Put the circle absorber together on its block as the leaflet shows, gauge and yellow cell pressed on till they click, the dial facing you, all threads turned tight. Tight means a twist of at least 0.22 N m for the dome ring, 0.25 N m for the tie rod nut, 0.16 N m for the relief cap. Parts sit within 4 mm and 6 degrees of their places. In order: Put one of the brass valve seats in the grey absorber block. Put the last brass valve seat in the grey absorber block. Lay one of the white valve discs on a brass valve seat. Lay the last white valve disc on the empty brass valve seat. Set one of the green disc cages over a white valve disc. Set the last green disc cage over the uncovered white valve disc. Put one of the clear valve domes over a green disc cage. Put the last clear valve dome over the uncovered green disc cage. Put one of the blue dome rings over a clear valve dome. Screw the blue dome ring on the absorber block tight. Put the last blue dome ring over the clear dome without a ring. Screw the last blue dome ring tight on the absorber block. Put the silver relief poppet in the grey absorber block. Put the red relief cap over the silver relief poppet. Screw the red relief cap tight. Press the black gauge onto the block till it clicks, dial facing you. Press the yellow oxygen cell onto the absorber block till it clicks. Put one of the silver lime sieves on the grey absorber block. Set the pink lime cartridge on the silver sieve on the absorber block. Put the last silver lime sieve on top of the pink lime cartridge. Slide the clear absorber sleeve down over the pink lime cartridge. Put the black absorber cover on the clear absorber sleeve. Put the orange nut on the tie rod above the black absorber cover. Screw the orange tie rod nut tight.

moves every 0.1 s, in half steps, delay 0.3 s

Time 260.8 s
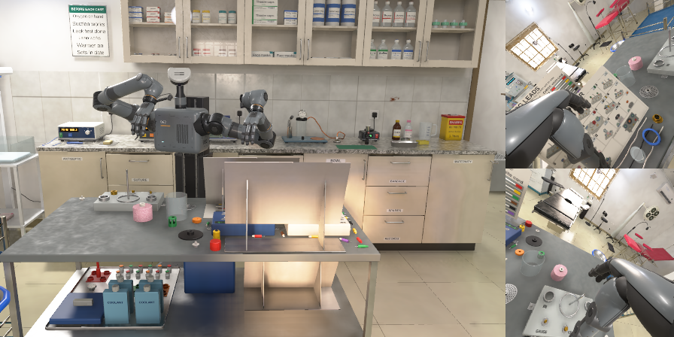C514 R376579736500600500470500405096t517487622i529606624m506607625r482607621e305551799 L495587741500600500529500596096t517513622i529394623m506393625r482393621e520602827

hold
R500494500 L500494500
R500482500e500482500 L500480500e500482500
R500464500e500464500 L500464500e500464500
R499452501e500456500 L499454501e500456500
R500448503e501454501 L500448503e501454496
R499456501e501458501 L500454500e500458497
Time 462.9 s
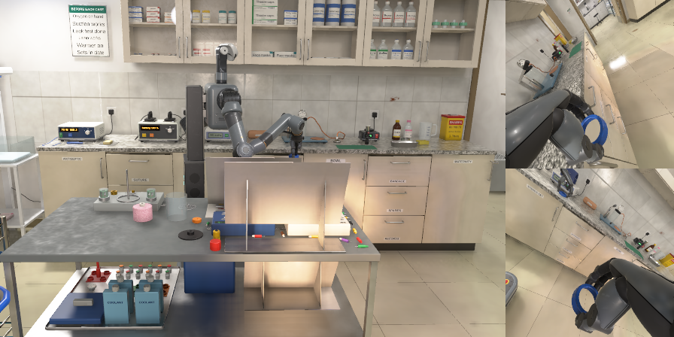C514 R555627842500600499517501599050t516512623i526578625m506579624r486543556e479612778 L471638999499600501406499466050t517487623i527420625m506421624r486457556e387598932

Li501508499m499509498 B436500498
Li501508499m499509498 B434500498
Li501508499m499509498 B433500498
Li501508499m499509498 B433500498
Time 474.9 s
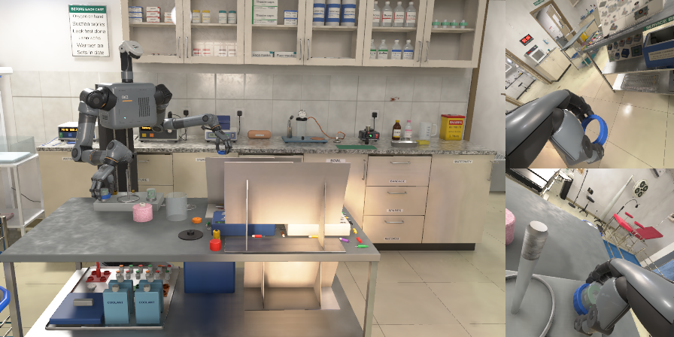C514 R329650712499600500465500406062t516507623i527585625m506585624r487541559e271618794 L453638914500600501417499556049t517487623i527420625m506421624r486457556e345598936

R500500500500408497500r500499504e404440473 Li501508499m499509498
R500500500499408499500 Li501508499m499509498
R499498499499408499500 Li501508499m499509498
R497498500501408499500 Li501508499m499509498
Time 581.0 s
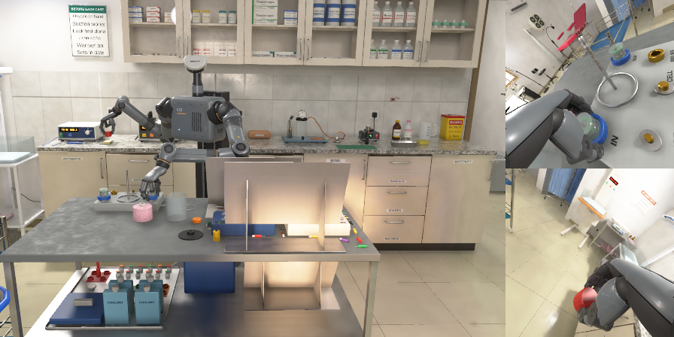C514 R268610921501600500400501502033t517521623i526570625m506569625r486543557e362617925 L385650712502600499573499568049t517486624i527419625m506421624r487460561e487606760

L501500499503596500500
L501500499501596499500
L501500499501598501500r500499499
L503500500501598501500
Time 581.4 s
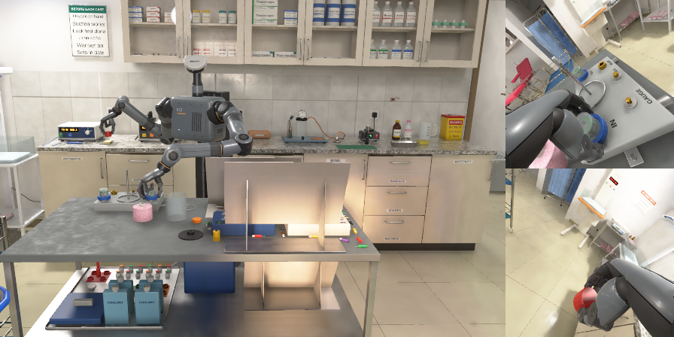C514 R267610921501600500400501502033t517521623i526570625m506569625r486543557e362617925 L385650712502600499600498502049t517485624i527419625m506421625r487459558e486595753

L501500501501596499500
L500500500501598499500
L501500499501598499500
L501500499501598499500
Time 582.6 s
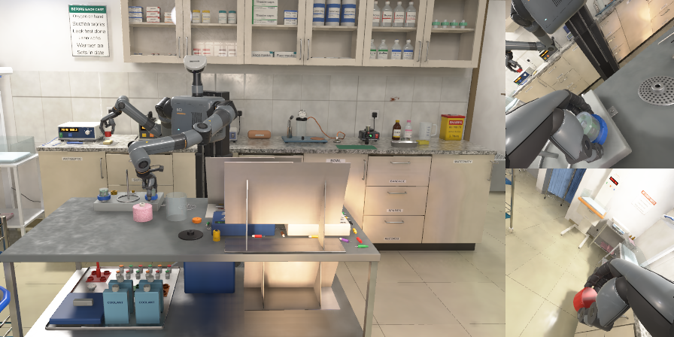C514 R267610921501600500400501502033t517521623i526570625m506569625r486543557e362617925 L385649711501600499505499400049t516485624i527419625m506420625r487458557e437584752

L501500499500494500500t501496500i500502500m500502500r500499500
L503500497500492500500t500501500i500499500m500499500r500501500
L501500499500492500500i500499500m500499500r500501501
L501500499500492500500t500502500i500498500m500499500
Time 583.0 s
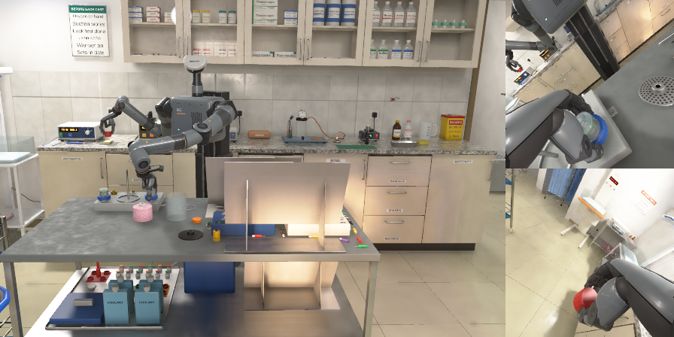C514 R267610921501600500400501502033t517521623i526570625m506569625r486543557e362617925 L385649711501600499506499400050t515486624i527419625m506420625r486457556e438584752

L501500499500486500500t501502500i500498500m500498500
L503500500500456500500t501506500i501495500m500495500r500500501
L501500501499424501500r500501505e609528477
L503500500499410501500i500498500r500501505
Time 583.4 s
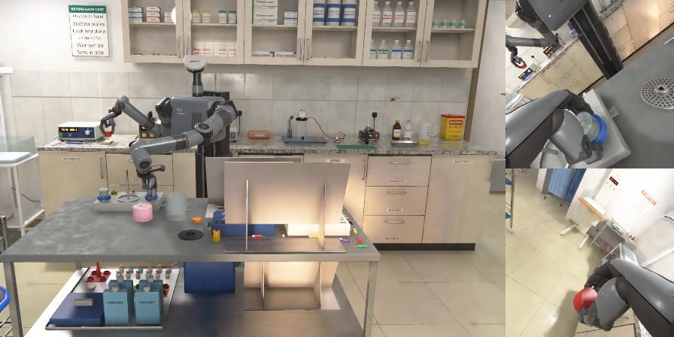C514 R267610921501600500400501502033t517521623i526570625m506569625r486543557e362617925 L385649711501600499514499401055t515488624i527416625m506417625r487458557e440585751

L503500503501406501500t501501500i500501500r500501506
L500500503501406501500r500501505
L499498501500404503500m500501500
L500498503500404503500r500500502e595508517
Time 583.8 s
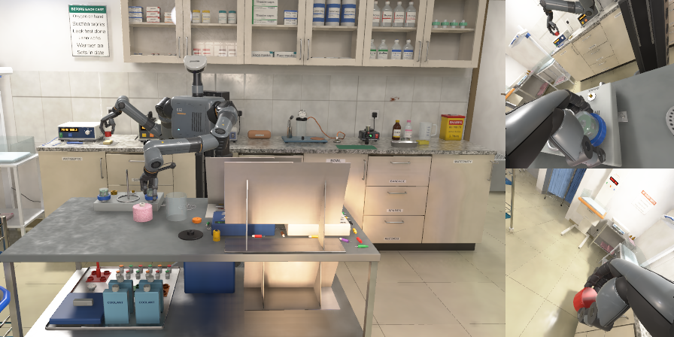C514 R268610921501600500400501502033t517521623i526570625m506569625r486543557e362617925 L386650711503600498569497428063t516493624i527413625m506413625r487459563e464591748

L500500503500406503500
L500500503500406503500
L499500504499406501500
L497498503499406501500
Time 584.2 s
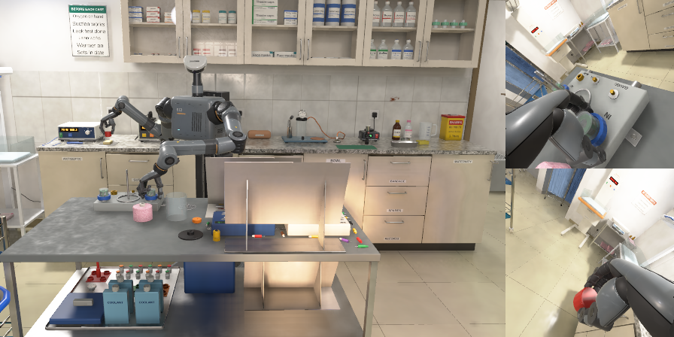C514 R267610921501600500400501502033t517521623i526570625m506569625r486543557e362617925 L386650711503600499600497492062t517493624i527414625m506414625r487460566e484593752

L496498504497406503500t500498500i500502500m500503500
L497500503497406503500t500495500i500504500m500505500
L499500501499406501500i500504500m500505500
L497498500499406501500t500496500i500504500m500506500
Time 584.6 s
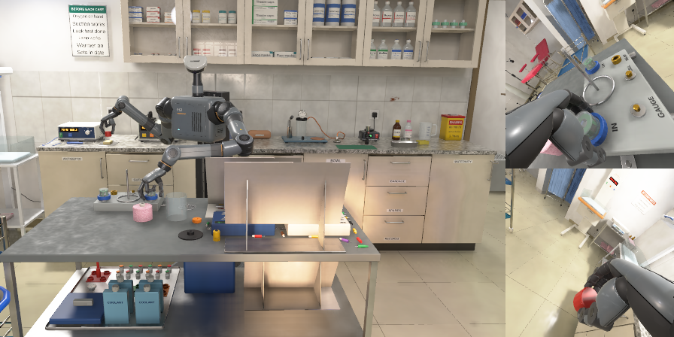C514 R267610921501600500400501502033t517521623i526570625m506569625r486543557e362617925 L385650712502600499581498559062t517493624i527414625m506415625r487460566e489601757

L497498500497414500500t500496500i500499500m500501500
L499500501499448499500t500496500
L499500501499484499500t500497500i500502500m500502499
L500500500499502499500t501492499i500506499m500507498r500500498
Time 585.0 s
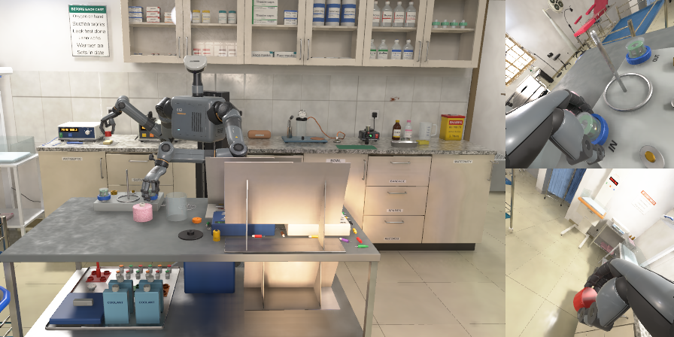C514 R267610921501600500400501502033t517521623i526570625m506569625r486543557e362617925 L385650712501600499525501597053t517488624i527418625m506420625r487460566e478611761

L500500500500514500500t501486498i499509499m500509498r500500497
L500500500500546500500t501485498m500509498
L500500500500578500500t501484498i499508500m500510499r500500497
L500500500501592501500r500500497
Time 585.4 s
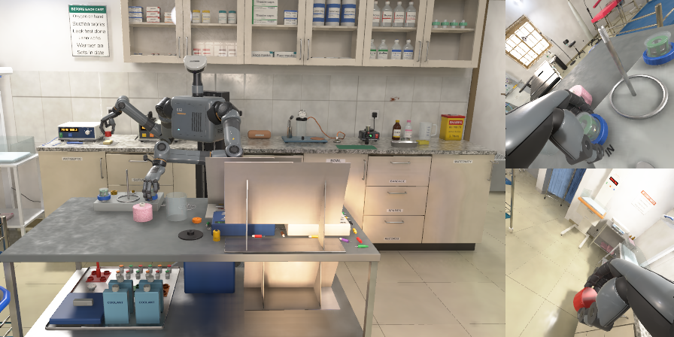C514 R267610921501600500400501502033t517521623i526570625m506569625r486543557e362617925 L385650712501600499522501597050t517486623i527419624m506420624r487460565e477612762

L501500501501596501500
L501500501501598501500m500509498r500500497
L501500501503596500500
L503500500501594499500
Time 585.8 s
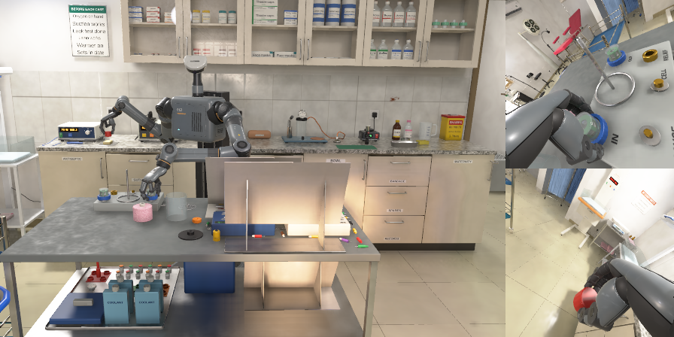C514 R268610921501600500400501502033t517521623i526570625m506569625r486543557e362617925 L385650712502600499577500564049t517486623i527419625m506421625r487460561e488603758

L503502500501592499500m500510498r500499498
L503500500503596500500
L501500501503596500500
L501500501501596499500r500499499
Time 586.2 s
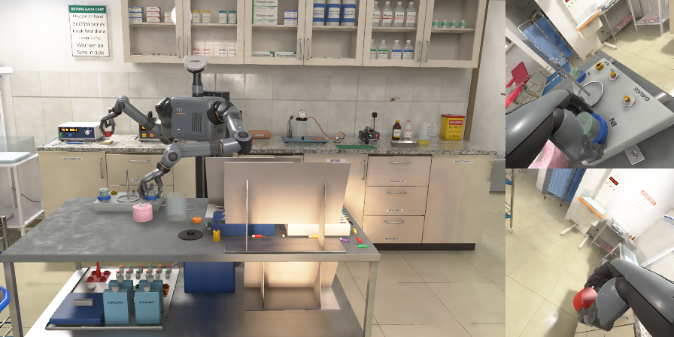C514 R267610921501600500400501503033t517521623i526570625m506569625r486543557e362617925 L385650711502600498600498497049t517486623i527419625m506420625r487459559e485593752

L501500501501598499500
L501500501501598499500
L503500500501596499500
L503500500499596499500
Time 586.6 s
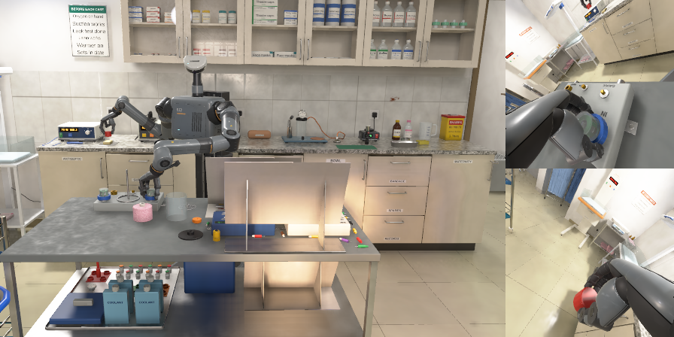C514 R267610921501600500400501503033t517521623i526570625m506569625r486543557e362617925 L385650711501600499572499431049t516486623i527419625m506420625r487458557e466590748

L503500500499592499500
L503498500499558499500
L503498500499522499500
hold
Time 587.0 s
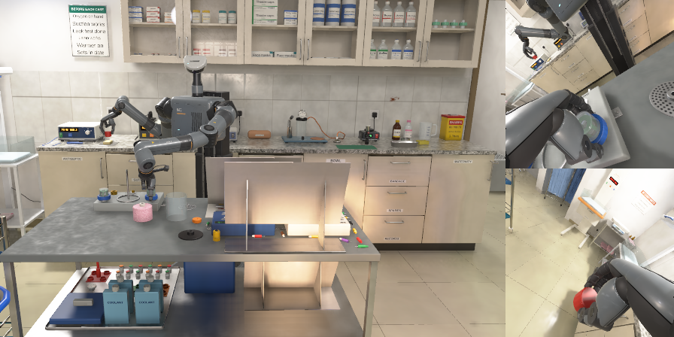C514 R267610921501600500400501502033t517521623i526570625m506569625r486543557e362617925 L385650712500600499508499400049t516486623i527419625m506420625r487458557e439584751

hold
L504498499499496499500t501487498i500506499m500507498r500499499
L503500497499494499500t501495500i500502500m500503500r500499500
L503500497500492500500t501500500i500499500m500499500r500501500
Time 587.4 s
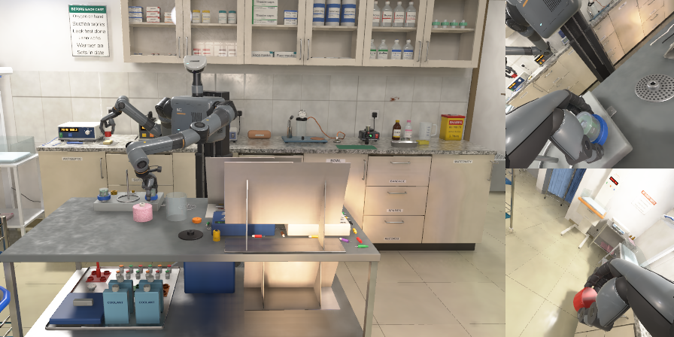C514 R267610921501600500400501502033t517521623i526570625m506569625r486543557e362617925 L385649712500600499498499400049t516486623i527420625m506421625r487458557e435583753

L503498497500492500500t501501500i500499500m500499500r500501501
L503500497500492500500t501502500i500498500m500499500
L501500499500486500500t501502500i500498500m500498500
L503500500500454500500t500505500i500495500m500495500r500500501e572514477
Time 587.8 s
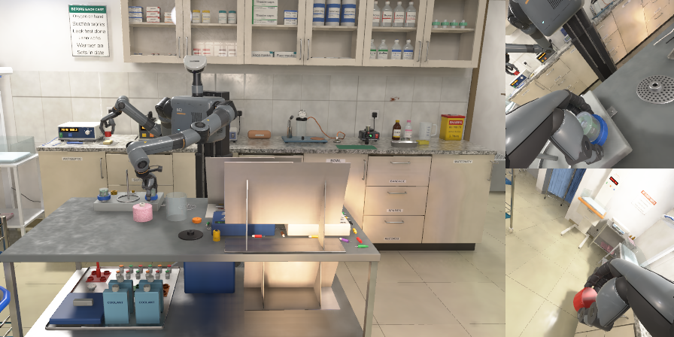C514 R267610921501600500400501502033t517521623i526570625m506569625r486543557e362617925 L385649712501600499503499400053t515488623i527418625m506419625r487458557e436583752

L503502500499418501500t500504500m500495499r500501504
L504502501499402501500t501503500i500498500m500497499r500501505
L503498500500400503500r500501506
L501498501500398503500r500501505e622516504
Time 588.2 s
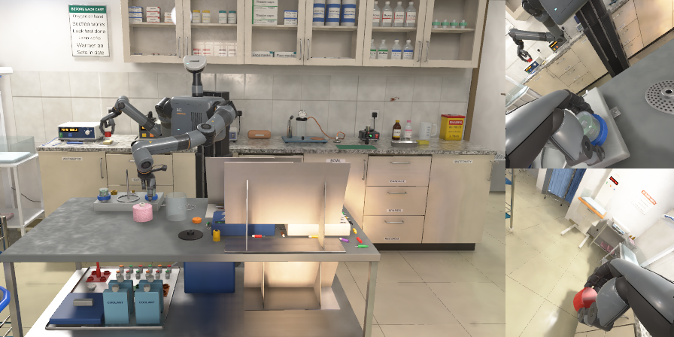C514 R267611921501600500400501502033t517521623i526570625m506569625r486543557e362617925 L385650711502600498536497407061t516492623i527414625m506414625r487459559e450587748

L499498504500400503500
L499500504500402503500r500500502
L500500503500404503500e576516524
L500500503500404503500e555552539
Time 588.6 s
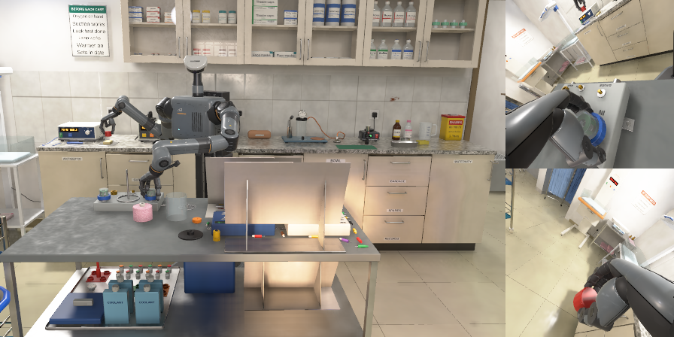C514 R267610921501600500400501502033t517521623i526570625m506569625r486543557e362617925 L386650711503600498591496458063t517493623i527414625m506413624r487460565e476591749

L499498501499404504500e533568546
L497498500499402504500
L496498501499402501500t500498500m500502500
L496500501499400501500t500495500i500504500m500505500
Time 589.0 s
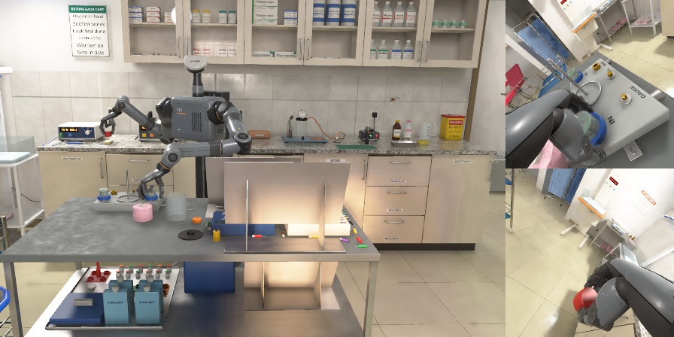C514 R268610921501600500400501502033t517521623i526570625m506569625r486543557e362617925 L386650712503600499596498528063t517493623i527414625m506413624r487460566e488599756

L497498500497400500500t500495500
L497498500497400500500t500495500i500504500m500505500
L499500501497402500500t500496500i500504500m500505500
L499498501497434500500t500501500i500504500m500505500
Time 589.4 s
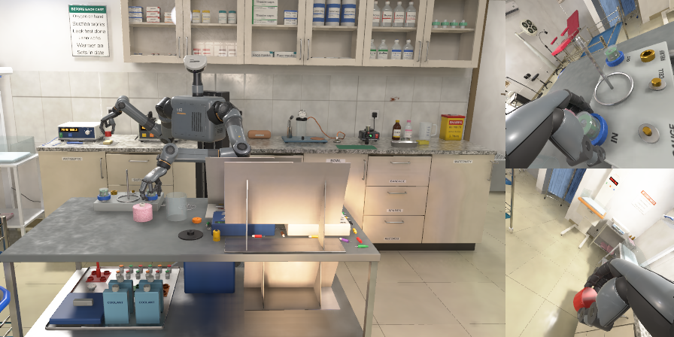C514 R267610921501600500400501502033t517521623i526570625m506569625r486543557e362616925 L385650712501600500551500586056t517489624i527416625m506417624r487460566e482611763

L497498500499478499500i500500499m500501500
L500500500500502500500t501495500i500501500m500502500
L501500501500510500500t501487499i500504500m500504499r500500497
L501500501500536500500t501482498i499507499m500507498
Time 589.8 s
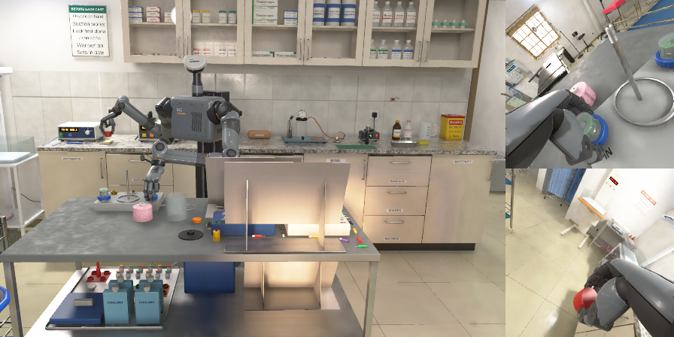C514 R267611921501600500400501502033t517521623i526570625m506569625r486543557e362616925 L385650712501600499506501600053t516489624i527419625m506421625r487460566e471617766

L500500500500570500500i499508499r500500497e560474484
L500500500500588500500t501484498i499509499m500509498r500500497
L501500499500594500500r500500497
L501500499501594501500r500500497
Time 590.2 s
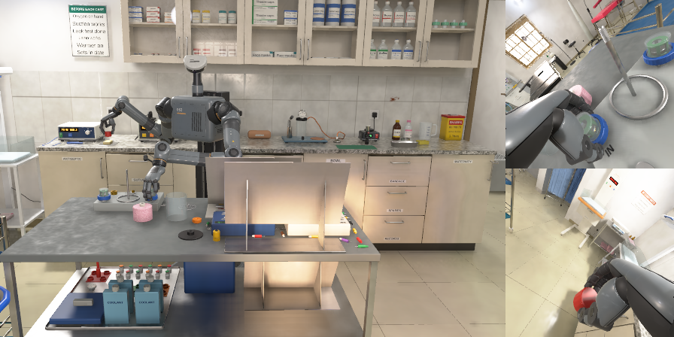C514 R267611921501600500400501502033t517521623i526570625m506569625r486543557e362617925 L385650712501600499534501594049t517486623i527419624m506421624r487460563e479614764

L501500501501592501500r500500497
L501500501500592500500
L503500500500594500500
L501500499503592500500r500499498
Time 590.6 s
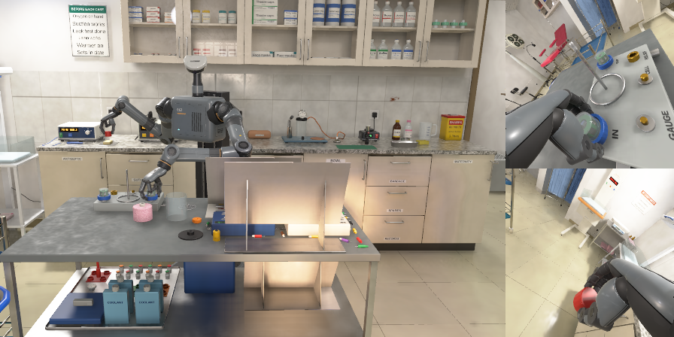C514 R267610921501600500400501502033t517521623i526570625m506569625r486543557e362617925 L385650712502600499587499550049t517486623i527419625m506421624r487460560e488604759

L501500499503592500500
L503500500503594500500
L501500501501592499500r500498499
L501500501500562500500
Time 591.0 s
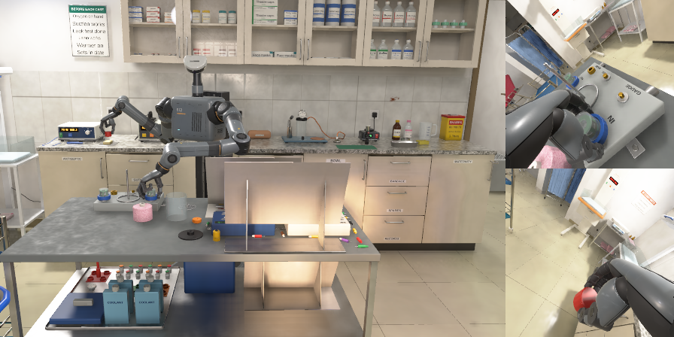C514 R267610921501600500400501503033t517521623i526570625m506569625r486543557e362617925 L385650711501600498598498482049t517485623i527419625m506421624r487459557e482595752

L501498501501526501500
hold
hold
L503500500500508497500
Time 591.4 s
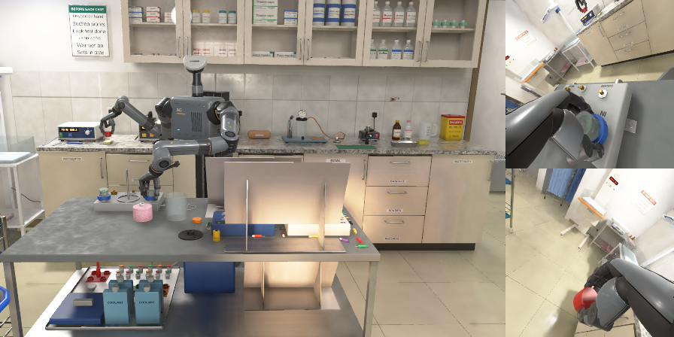C514 R267611921501600500400501502033t517521623i526570625m506569625r486543557e362617925 L385650711501600499580499440049t517486624i527419625m506421624r486457556e470593749

L503500500500518497500t500476495i499514498m500513497r500500501
L503500500500522500500t501470493i499517498m500516496
L504500501500522500500t501469493
L504498501500514500500i499518498m500516496
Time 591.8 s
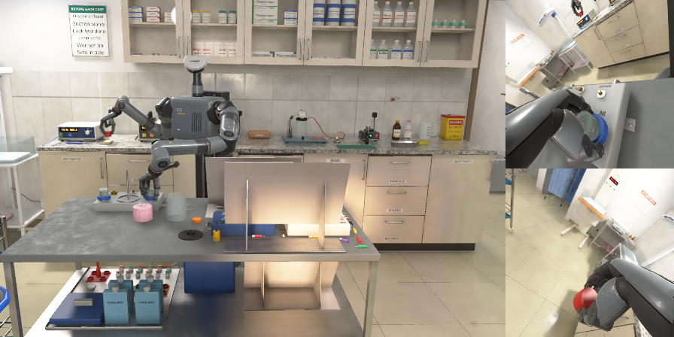C514 R267610921501600500400501502033t517521623i526570625m506569625r486543557e362617925 L385650711501600499576498435049t517485623i527419625m506421624r486457556e467592749

Lr500500499
hold
hold
L503500500501512499500
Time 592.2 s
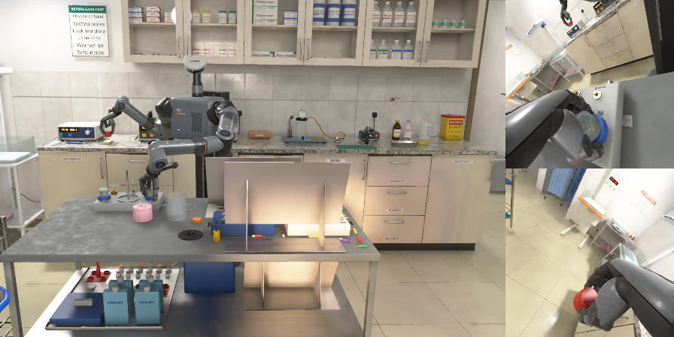C514 R267610921501600500400501502033t517521623i526570625m506569625r486543557e362617925 L385650711501600499569499428048t517485624i527419625m506421625r486457557e465592749

L503500500501522499500
L503500500500524500500
L503500500499522499500
L504500501499514499500
hold
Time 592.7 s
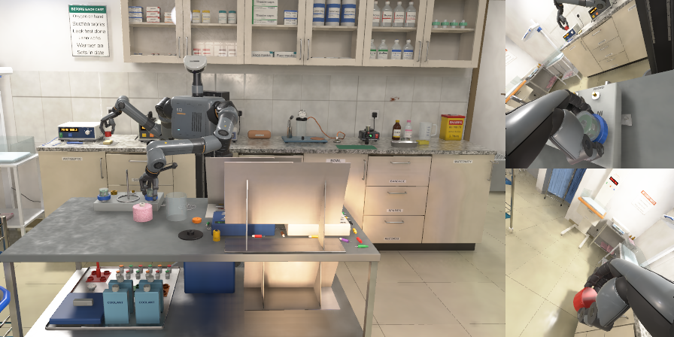C514 R267610921501600500400501502033t517521623i526570625m506569625r486543557e362617925 L385650711501600499562499421048t518485624i527419625m506421625r486457556e460591749

L504500501500504500500
Lt499470492
hold
L504500501501504499500
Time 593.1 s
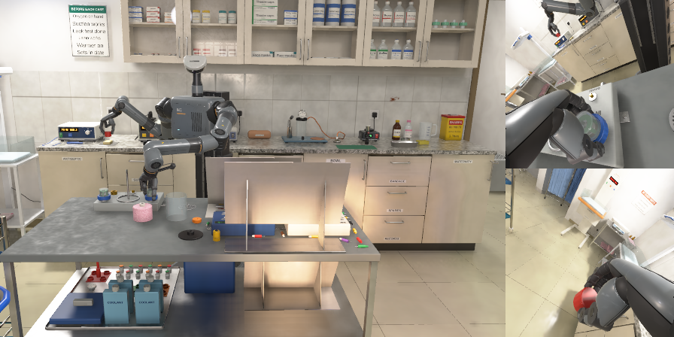C514 R267611921501600500400501502033t517521623i526570625m506569625r486543557e362617925 L385650711501600499556498417048t518485624i527419625m506421625r486457556e458590749

L504500501501512499500
L504500501500522500500
L504500501500526500500t498470493
L504500501499524499500
L504500501499516499500
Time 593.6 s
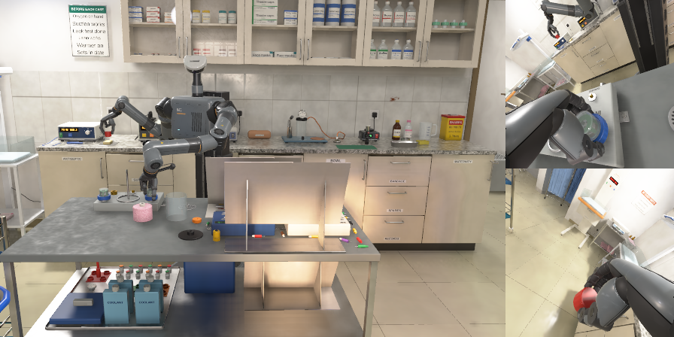C514 R267610921501600500400501502033t517521623i526570625m506569625r486543557e362617925 L385650711501600499551499414048t519485623i527419625m506421625r486457556e455590749

Lt495470492i499518497
hold
Lt493470492i499518497
Lt496477495i499513498m500511497
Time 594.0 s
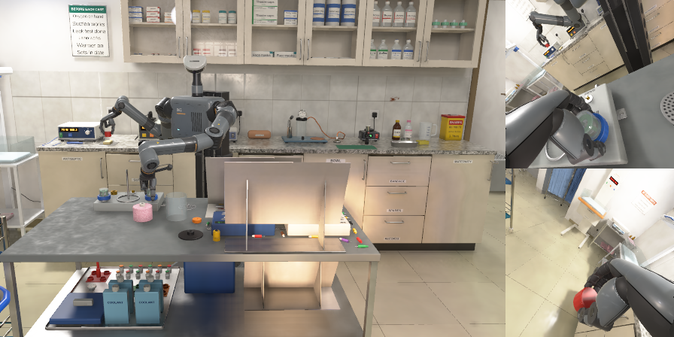C514 R267611921501600500400501502033t517521623i526570625m506569625r486543557e362617925 L384650711501600499541499409048t521485624i527419625m506422625r486457556e452589749

Lt498492499i500504500m500504499
Lt500501500i500499500m500499500
Lt500501500i500499500m500499500
Lt500502500i500498500m500499500
Lt500502500i500498500m500499500
Lt499506500i500495500m500496500r500501502
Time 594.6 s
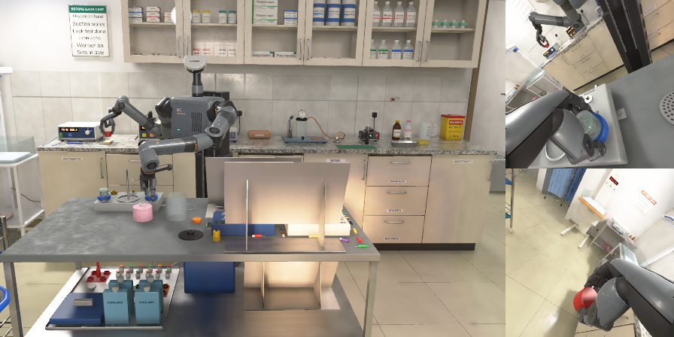C514 R267610921501600500400501502033t517521623i526570625m506569625r486543557e362617925 L385650711501600499541499409051t521486624i527418625m506420625r486457556e452589749

Lt498506500m500494500r500501505
Lt497504500i500498500m500494500r500501505
Li500501500m500498500r500501505
L500494500t498500500r500501505
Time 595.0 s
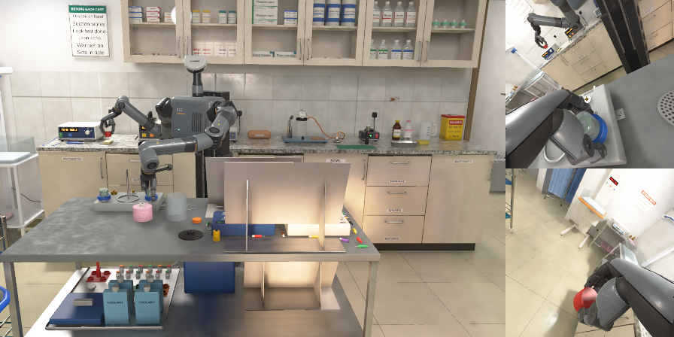C514 R267610921501600500400501502033t517521623i526570625m506569625r486543557e362617925 L385650711501600499540499408059t520491624i527414625m506416625r486458557e451588749

L500472500r500501505
L500448500m500501500
L500440500
L500448500
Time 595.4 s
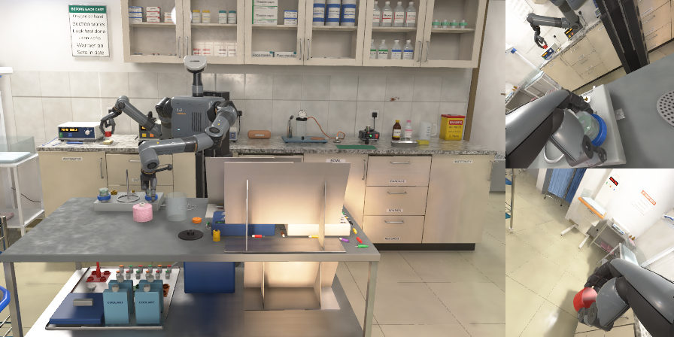C514 R267610921501600500400501502033t517521623i526570625m506569625r486543557e362617925 L385649711501600499539499408063t517493624i527414625m506413625r487459564e452588749

L500472500
hold
hold
hold
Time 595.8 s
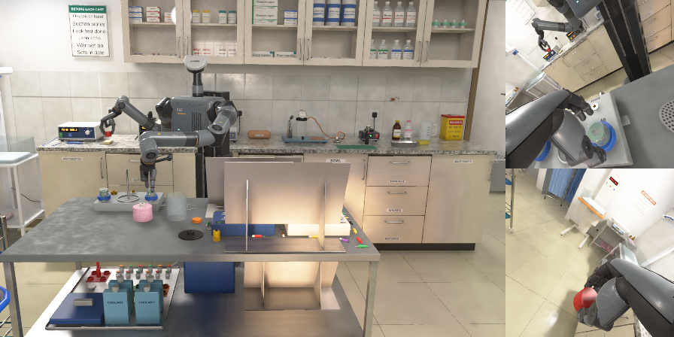C514 R267610921501600500400501502033t517521623i526570625m506569625r486543557e362617925 L385638711501600499540498408063t517493624i527414625m506413625r487459566e454585747

Lt499502500i500497500m500505498
L500498500t500508501i501491501m500522490
Lt500515500i501485500m500535473
Lt500517498i501486499m500534462
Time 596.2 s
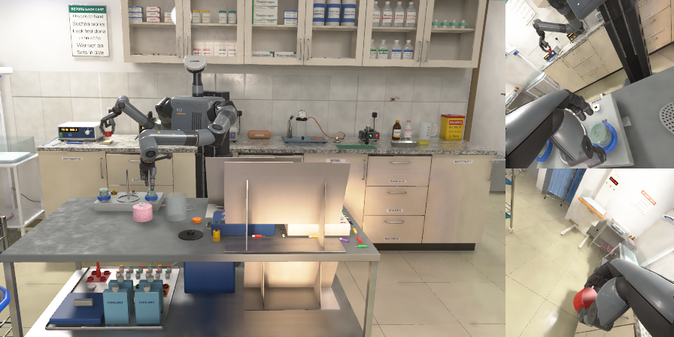C514 R267610921501600500400501502033t517521623i526570625m506569625r486543557e362617925 L385637711501600499540499408063t517493624i527413625m506415624r487459566e454585747

Li501491498m500520463
hold
hold
Lm500500497
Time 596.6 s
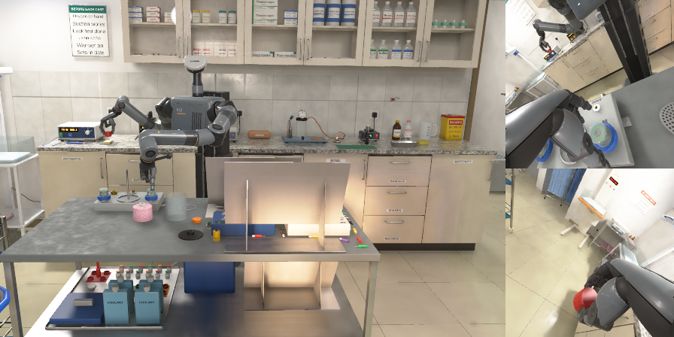C514 R267610921501600500400501502033t517521623i526570625m506569625r486543557e362617925 L385637711501600499540499408068t517509623i529397625m506452591r487459566e454585747

hold
Lm500500499e497508503
Le491522508
Le490530513
